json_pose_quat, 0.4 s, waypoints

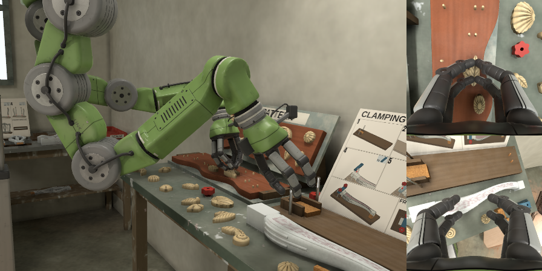R 425 -437 143, 47 -32 -83, -25 -94 22, 50, tips 18 -33 146, 18 33 147, -18 33 147, -18 -33 147. L 569 -1 65, 2 -37 -93, -100 -1 -1, 0, tips 19 7 146, 18 -6 146, -18 -6 144, -18 8 145. Base. Camera -113 -1001 371, 49 85 -17, 87 -50 2
{"right": {"position": [0.425, -0.437, 0.143], "rotation": [0.140, 0.951, -0.096, 0.259], "gripper": 0.050, "thumb": [0.018, -0.033, 0.146], "index": [0.018, 0.033, 0.147], "middle": [-0.018, 0.033, 0.147], "ring": [-0.018, -0.033, 0.147]}, "left": {"position": [0.569, -0.001, 0.065], "rotation": [0.128, 0.698, -0.691, 0.138], "gripper": 0.000, "thumb": [0.019, 0.007, 0.146], "index": [0.018, -0.006, 0.146], "middle": [-0.018, -0.006, 0.144], "ring": [-0.018, 0.008, 0.145]}, "base": [0.000, 0.000, 0.000]}

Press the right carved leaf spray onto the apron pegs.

{"right": {"position": [0.427, -0.437, 0.143], "rotation": [0.140, 0.951, -0.095, 0.258], "gripper": 0.049, "thumb": [0.018, -0.033, 0.147], "index": [0.018, 0.032, 0.147], "middle": [-0.018, 0.032, 0.147], "ring": [-0.018, -0.032, 0.147]}, "left": {"position": [0.567, 0.000, 0.059], "rotation": [0.133, 0.698, -0.690, 0.134], "thumb": [0.019, 0.008, 0.145], "index": [0.018, -0.006, 0.145], "middle": [-0.018, -0.006, 0.145], "ring": [-0.018, 0.005, 0.145]}}
